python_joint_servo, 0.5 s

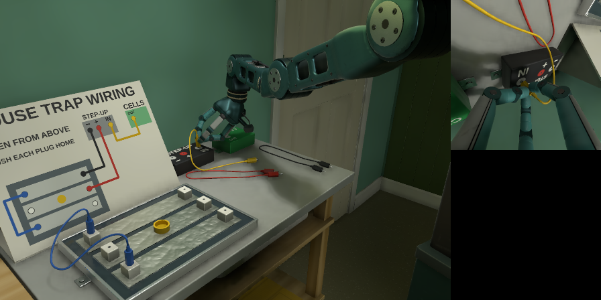R joints 6 59 34 5 -89 -85, 685 48 68, 19 68 -71, 9 70 71, 5, tips 0 -2 145, 13 7 151, -13 7 151. Torso joints 676. Camera -305 535 510, 80 -46 -40, -50 -87 0
arm.servo_j([0.104, 1.023, 0.598, 0.080, -1.546, -1.479])
arm.gripper.move(0.005)
arm.move_thumb(0.000, -0.002, 0.145)
arm.move_index(0.013, 0.007, 0.151)
arm.move_middle(-0.013, 0.007, 0.151)
torso.move(0.676)

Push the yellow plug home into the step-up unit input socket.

arm.servo_j([-0.005, 1.111, 0.502, -0.189, -1.447, -1.715])
arm.gripper.move(0.025)
arm.move_thumb(0.000, -0.020, 0.152)
arm.move_index(0.018, 0.010, 0.153)
arm.move_middle(-0.019, 0.010, 0.153)
